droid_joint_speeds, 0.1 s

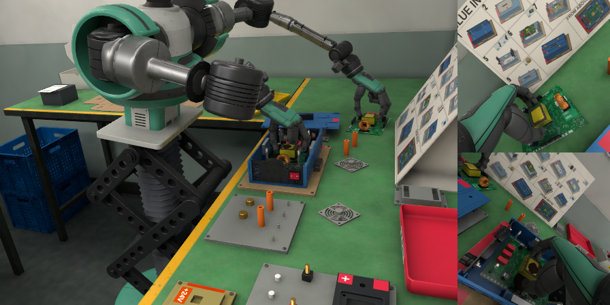R joints 88 18 -104 125 38 -96 111, 354 42 53, 1 -1 -100, 100 -2 1, 50, tips 15 14 124, 24 79 126, 6 79 126, -10 40 66, -21 39 59. L joints 110 72 -125 95 78 -31 20, 550 378 39, 0 1 -100, -98 19 0, 50, tips 15 -14 125, 24 -80 126, 6 -80 125, -10 -41 66, -22 -39 59. Torso joints 241. Base. Camera 568 -929 492, -34 85 -41, 94 33 -8

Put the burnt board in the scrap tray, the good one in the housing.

[0.00, 0.00, 0.00, -0.01, 0.00, 0.01, -0.01, 0.48, 0.000, 0.000, 0.000, 0.000, 0.000, 0.000, 0.000, 0.000, 0.000, 0.000, 0.000, 0.000, 0.000, 0.000, 0.000, -0.05, -0.04, 0.00, -0.03, -0.03, 0.04, 0.05, 0.48, 0.000, 0.000, 0.000, 0.000, 0.000, 0.000, 0.000, 0.000, 0.000, 0.000, 0.000, 0.000, 0.000, 0.000, 0.000, 0.000, 0.000, 0.000, 0.00]
